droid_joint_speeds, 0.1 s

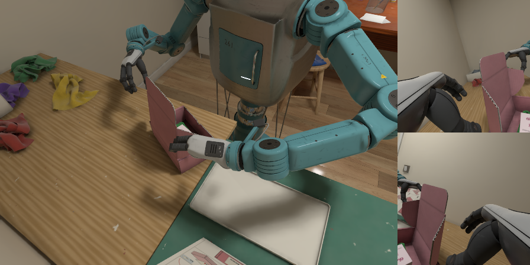R joints 19 32 -4 127 61 -58 14, 485 -146 185, 22 62 -75, 84 28 47, 59, tips 15 10 125, 21 84 125, 4 84 125. L joints 72 60 -71 93 142 -37 -43, 546 179 185, -1 -66 -75, -68 55 -48, 60, tips 15 -10 124, 21 -84 126, 4 -84 125. Torso joints 272. Base. Camera 757 484 664, -42 -52 -75, -73 68 -6

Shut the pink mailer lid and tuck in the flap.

[0.11, -0.13, -0.17, 0.01, -0.24, -0.04, 0.13, 0.38, 0.000, 0.000, 0.000, 0.000, 0.000, 0.000, 0.000, 0.000, 0.000, 0.03, -0.03, -0.08, 0.18, -0.13, 0.20, 0.16, 0.38, 0.000, 0.000, 0.000, 0.000, 0.000, 0.000, 0.000, 0.000, 0.000, 0.000, 0.000, 0.000, 0.00]
